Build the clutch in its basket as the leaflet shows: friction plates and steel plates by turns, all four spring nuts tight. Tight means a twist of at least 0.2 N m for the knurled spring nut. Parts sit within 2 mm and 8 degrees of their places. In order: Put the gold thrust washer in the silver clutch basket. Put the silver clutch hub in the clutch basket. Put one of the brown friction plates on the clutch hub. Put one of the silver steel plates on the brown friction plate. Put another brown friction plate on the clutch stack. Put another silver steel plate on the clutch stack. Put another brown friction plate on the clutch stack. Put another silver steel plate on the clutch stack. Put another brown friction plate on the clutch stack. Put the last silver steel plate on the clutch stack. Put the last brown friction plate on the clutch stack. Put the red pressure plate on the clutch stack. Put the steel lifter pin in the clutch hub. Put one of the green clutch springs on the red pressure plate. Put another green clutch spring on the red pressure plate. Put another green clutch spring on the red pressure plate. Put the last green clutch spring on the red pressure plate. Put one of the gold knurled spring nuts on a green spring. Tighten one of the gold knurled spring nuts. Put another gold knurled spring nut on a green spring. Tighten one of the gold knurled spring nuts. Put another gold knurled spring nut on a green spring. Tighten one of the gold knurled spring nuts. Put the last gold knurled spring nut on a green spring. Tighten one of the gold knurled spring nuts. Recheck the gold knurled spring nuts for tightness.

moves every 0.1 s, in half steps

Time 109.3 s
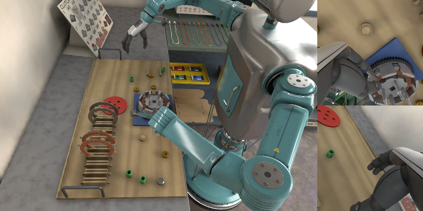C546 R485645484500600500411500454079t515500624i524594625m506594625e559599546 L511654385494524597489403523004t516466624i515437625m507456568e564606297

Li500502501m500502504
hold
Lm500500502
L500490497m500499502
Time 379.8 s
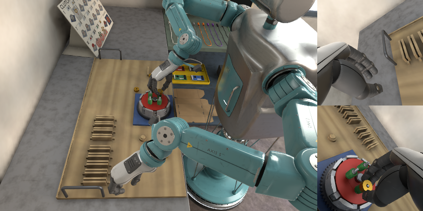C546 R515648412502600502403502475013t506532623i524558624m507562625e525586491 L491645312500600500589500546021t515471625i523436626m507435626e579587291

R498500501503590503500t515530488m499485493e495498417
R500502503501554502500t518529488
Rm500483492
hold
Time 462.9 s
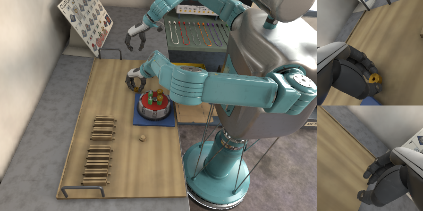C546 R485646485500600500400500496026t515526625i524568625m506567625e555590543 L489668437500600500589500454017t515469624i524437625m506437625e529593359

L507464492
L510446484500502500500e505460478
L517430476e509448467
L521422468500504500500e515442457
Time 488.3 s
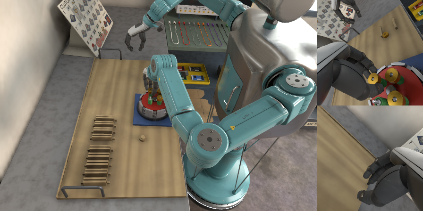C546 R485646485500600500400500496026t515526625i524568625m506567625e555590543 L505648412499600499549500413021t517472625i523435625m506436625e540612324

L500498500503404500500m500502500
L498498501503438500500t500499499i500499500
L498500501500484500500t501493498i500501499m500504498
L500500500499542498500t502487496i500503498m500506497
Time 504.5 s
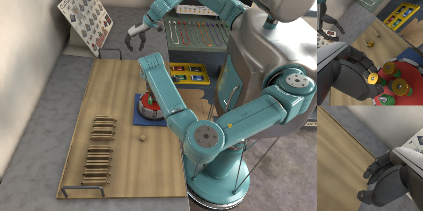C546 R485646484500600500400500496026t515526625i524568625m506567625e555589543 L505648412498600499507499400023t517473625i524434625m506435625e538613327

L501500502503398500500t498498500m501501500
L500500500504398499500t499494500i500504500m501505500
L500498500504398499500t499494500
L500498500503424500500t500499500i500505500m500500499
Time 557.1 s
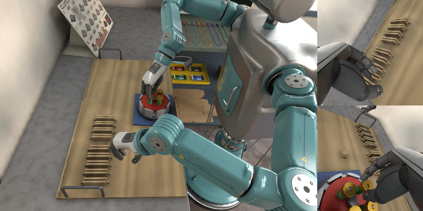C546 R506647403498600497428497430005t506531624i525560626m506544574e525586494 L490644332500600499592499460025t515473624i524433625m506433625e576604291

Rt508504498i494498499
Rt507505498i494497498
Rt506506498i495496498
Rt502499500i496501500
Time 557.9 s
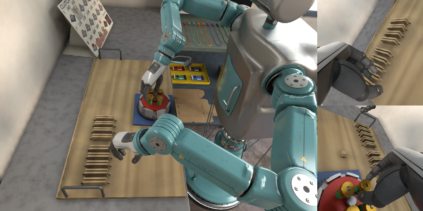C546 R505647403498600497428497430015t514525624i516568626m506544574e525586494 L490644332500600499592499460025t515473624i524433625m506433625e576604291

Rt486504500i513496500
Rt487507500i513493500
Rt491508499i507493499
Rt496509498i500493499
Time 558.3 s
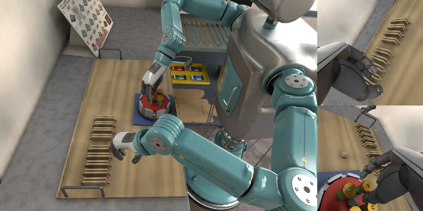C546 R506647403498600497428497430008t503529625i531562626m506544574e525586494 L490644332500600499592500460025t515473624i524433625m506433625e576604291

Rt500510498i496492499
Rt502509498i495493499
Rt503506499i497496499
Ri497497499
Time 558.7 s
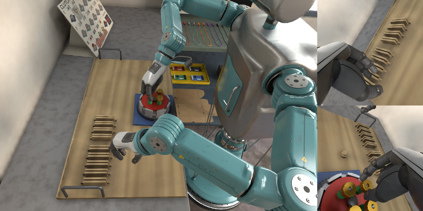C546 R506647403498600497428497430002t503533625i527558626m506544574e525586494 L490644332500600499592499460025t515473624i524433625m506433625e576604291

Rt505504499i496498499
Rt506504499i495499499
Rt507503498i494499499
Rt508504498i494498499
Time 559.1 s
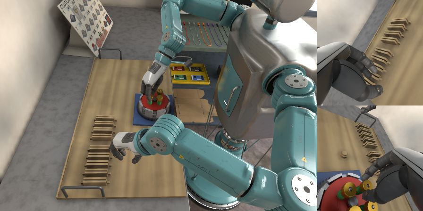C546 R506647403498600497428497430005t506531625i524560626m506544574e525586494 L490644332500600499592499460025t515473624i524433625m506433625e576604291

Rt508505498i494497499
Rt507506498i495496498
Rt506506498
Rt502498500i498502500
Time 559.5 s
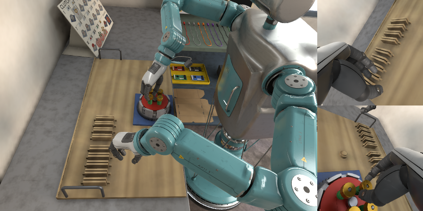C546 R505647403498600497428496430010t514529624i516564626m506544574e525586494 L490644332500600499592499460025t515473624i524433625m506433625e576604291

Rt500495500i499505500
Rt498496500i501505500
Rt493498500i506502500
Rt487503500i511498500
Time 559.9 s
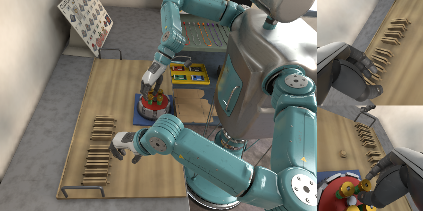C546 R505647403498600497428497430016t513525624i518569626m506544574e525586494 L490644332500600499592499460025t515473624i524433625m506433625e576604291

Rt485507500i513494500
Rt490508500i510492500
Rt494508499i503492500
Rt499509498i498492499
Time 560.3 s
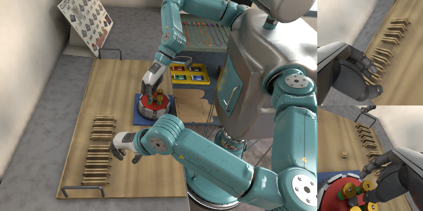C546 R506647403498600497428497430006t503531625i531561626m506544574e525586494 L490644332500600499592499460025t515473624i524433625m506433625e576604291

Rt502509498i495492498
Rt503506499i496495499
Rt503505499i497497499
Rt504504499i496498499
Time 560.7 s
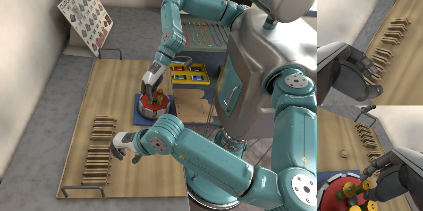C546 R506647403498600497428497430002t504533625i527557626m506544574e525586494 L490644332500600499592499460025t515473624i524433625m506433625e576604291

Rt505504498i495499498
Rt507504498i495499498
Rt508504498i494498499
Rt508504498i494497499
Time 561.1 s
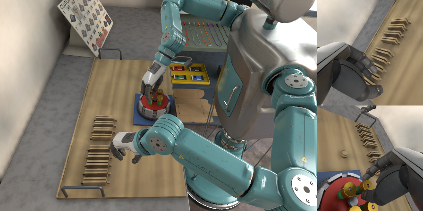C546 R505647403498600497428497430008t509530624i521562626m506544574e525586494 L490644332500600499592499460025t515473624i524433625m506433625e576604291

Rt507505498i494496499
R497500503t506506498
Rt502499500i497502500
Rt500496500i499505500
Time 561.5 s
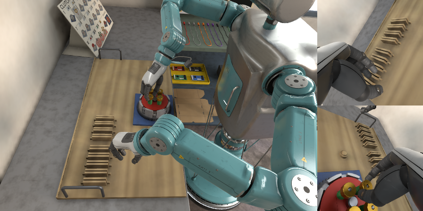C546 R505647403498600497428496430011t515528624i516565626m506544574e525586494 L490644332500600499592499460025t515473624i524433625m506433625e576604291

Rt498495500i499505500
Rt495497500i503503500
Rt490501500i509499500
Rt486505500i513495500
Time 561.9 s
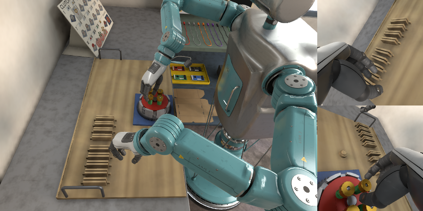C546 R505647403498600497428497430015t508526624i522568626m506544574e525586494 L490644332500600499592499460025t515473624i524433625m506433625e576604291

Rt487508500i513493500
Rt492508499i506493499
Rt497509499i500492499
Rt500510498i495492499
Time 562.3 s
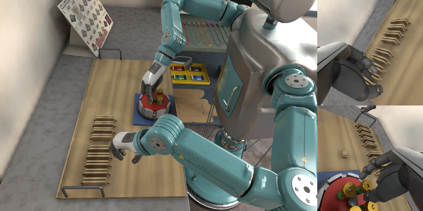C546 R506647403498600497428497431004t503532625i530558626m506544574e525586494 L490644332500600499592499460025t515473624i524433625m506433625e576604291

Rt503507499
hold
Rt504505499i497497499
Rt505504498i496498498
Rt506504498i494499498
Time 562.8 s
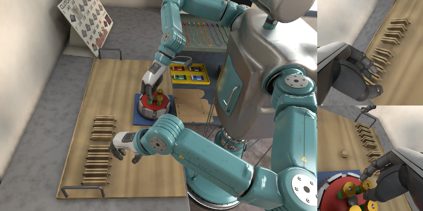C546 R506647403498600497428497430003t504533625i527558626m506544574e525586494 L490644332500600499592499460025t515473624i524433625m506433625e576604291

Rt507504498i494499498
Rt507504498i493498499
Rt507505498i494496499
Rt506505498i495495499
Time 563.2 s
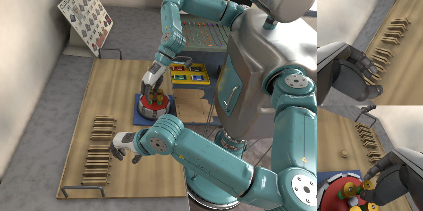C546 R505647403498600497428497430009t512530624i518564626m506544574e525586494 L490644332500600499592499460025t515473624i524433625m506433625e576604291

Rt502499500i496501500
Rt500497500i498503500
Rt499495500i499505500
R498500501t497496499i502504499
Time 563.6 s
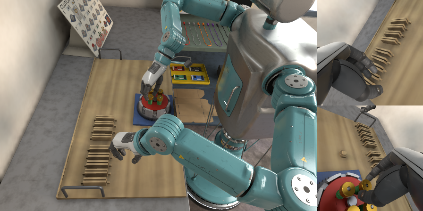C546 R505647403498600497428496430013t514527624i515567626m506544574e525586494 L490644332500600499592499460025t515473624i524433625m506433625e576604291

Rt492499500i507501500
Rt487504500i512497500
Rt486507500i513493500
Rt491508500i509492500
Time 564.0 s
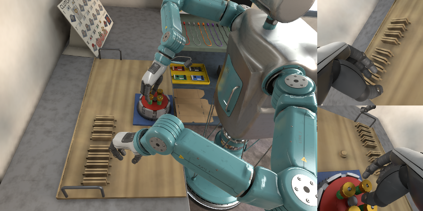C546 R505647403498600497428497430012t504528625i527565626m506544574e525586494 L490644332500600499592499460025t515473624i524433625m506433625e576604291

Rt495508499i502493499
Rt500510498i497492498
Rt502509498i495492498
Rt503506499i497496500
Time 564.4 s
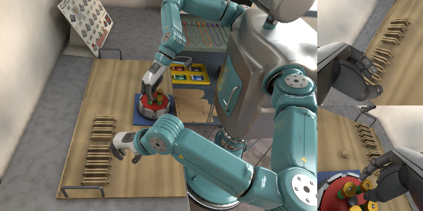C546 R506647403498600497428497431002t503533625i528557625m506544574e525586494 L490644332500600499592499460025t515473624i524433625m506433625e576604291

Rt503505499i497497500
Rt504504499i496498499
Rt505504498i495498498
Rt507504498i494499498
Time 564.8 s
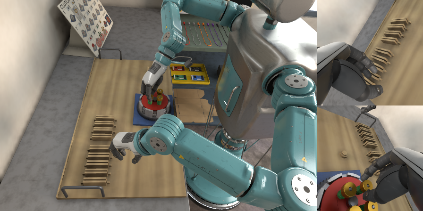C546 R506647403498600497428497430004t505532624i525559626m506544574e525586494 L490644332500600499592499460025t515473624i524433625m506433625e576604291

Rt508504498i494498499
Rt508505498i494497499
Rt508506498i495496499
Ri496495498
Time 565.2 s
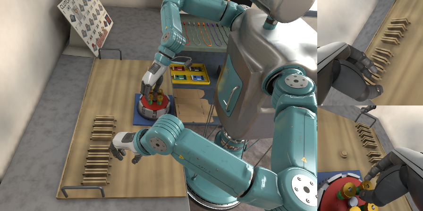C546 R505647403498600497428496430009t514529624i517564626m506544574e525586494 L490644332500600499592499460025t515473624i524433625m506433625e576604291

Rt502499500i497502500
Rt500496500i499505500
Rt498495500
Rt494497500i505502500
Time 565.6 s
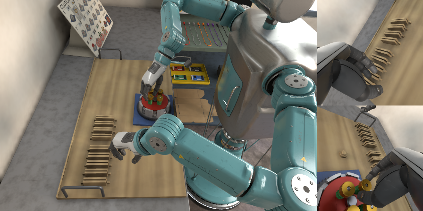C546 R505647403498600497428497430015t514525624i516568626m506544574e525586494 L490644332500600499591499460025t515473624i524433625m506433625e576604291

Rt488501500i510499500
Rt485506500i513495500
Rt488508500i512493500
Rt493509499i505493499
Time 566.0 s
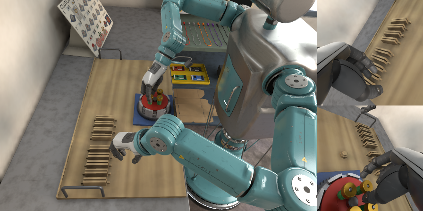C546 R506647403498600497428497430009t503529626i531563626m506544574e525586494 L490644332500600499592500460025t515473624i524433625m506433625e576604291

Rt498510498i498492499
Rt502510498i495492498
Rt503507499
Rt503505499i497497499
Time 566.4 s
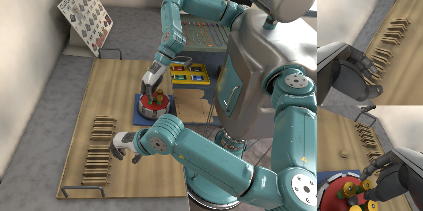C546 R505647403498600497428497430002t503533625i528557625m506544574e525586494 L490644332500600499592499460025t515473624i524433625m506433625e576604291

Rt504504498i497498499
Rt505504498i495498499
Rt506504498i494499499
Rt508504499i494499499
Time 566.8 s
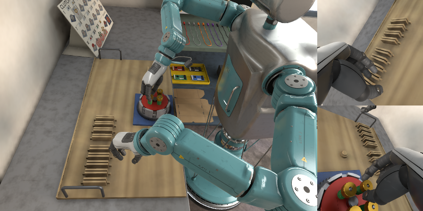C546 R506647403498600497428497430006t507531624i523561626m506544574e525586494 L490644332500600499592499460025t515473624i524433625m506433625e576604291

Rt508504498i494498498
Rt508505498i495496499
Rt506506498i495495499
Rt502500500i496501500
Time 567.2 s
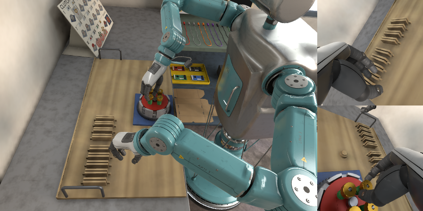C546 R505647403498600497428497430010t514529624i517564626m506544574e525586494 L490644332500600499592499460025t515473624i524433625m506433625e576604291

Rt500497500i498503500
Rt500495500i500505500
Rt497497500i503504500
Rt491500500i508501500
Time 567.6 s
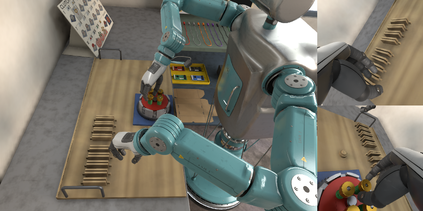C546 R505647403498600497428497430016t513525624i517569626m506544574e525586494 L490644332500600499592499460025t515473624i524433625m506433625e576604291

Rt486504500i513496500
Rt486507500i513493500
Rt491508499i507492499
Rt496509499i500492499
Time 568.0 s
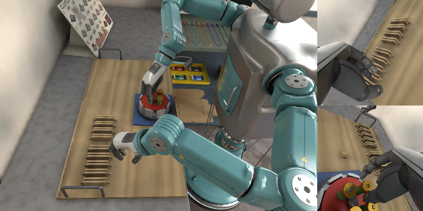C546 R506647403498600497428497430007t503531625i531561626m506544574e525586494 L490644332500600499592500460025t515473624i524433625m506433625e576604291

Rt500510498i496492499
Rt502509498i495493499
Rt503506499i497497499
Rt504505499i497498499
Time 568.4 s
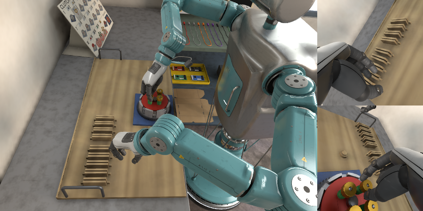C546 R506647403498600497428497430002t503533625i527558626m506544574e525586494 L490644332500600499592499460025t515473624i524433625m506433625e576604291

Rt505504499i497498499
Rt506504498i495499499
Rt507503498i494499498
Rt508504498i494498498
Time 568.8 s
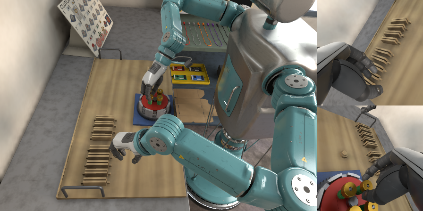C546 R506647403498600497428497430007t508531624i522562626m506544574e525586494 L490644332500600499592499460025t515473624i524433625m506433625e576604291

Rt508505498i494497498
Rt507505498i495496499
Rt505506498
Rt501498499i498502500
